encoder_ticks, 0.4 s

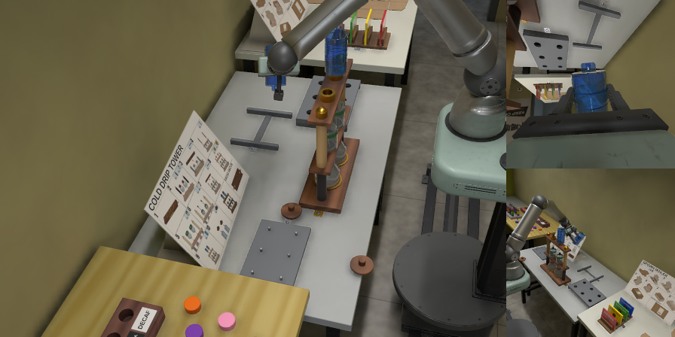R joints -9 31 15 98 -64 67 -52, 611 31 330, 32 -67 -67, 93 36 9, 60. Torso joints 538. Camera 178 1348 1217, 28 -69 -67, -95 -30 -8
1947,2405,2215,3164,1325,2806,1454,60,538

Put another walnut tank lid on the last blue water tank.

1836,2321,2217,3263,1288,2956,1519,50,538
